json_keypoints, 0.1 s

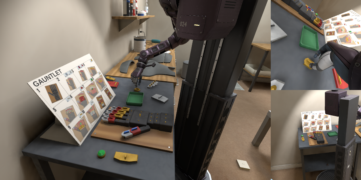R 118 -348 48, 0 0 -100, 92 40 0, 12, tips 13 22 105, 13 56 105, 5 36 62, -8 34 56, -18 33 50. Base. Camera 605 393 478, -47 -75 -47, -85 53 2
{"arm": {"points": [117.8, -347.9, 168.2, 103.3, -354.0, 48.2, 132.5, -341.3, 48.2], "thumb": [12.9, 21.9, 104.8], "index": [12.8, 56.2, 105.4], "middle": [4.9, 36.5, 62.4], "ring": [-8.4, 33.5, 55.7], "little": [-17.9, 32.8, 49.7]}, "base": [0.0, 0.0, 0.000]}

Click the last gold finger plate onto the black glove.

{"arm": {"points": [119.0, -347.5, 167.9, 104.6, -353.6, 47.9, 133.3, -341.0, 47.9], "index": [12.7, 56.0, 105.4], "middle": [4.8, 36.7, 62.6], "ring": [-8.4, 33.6, 55.7], "little": [-17.6, 32.7, 49.7]}}
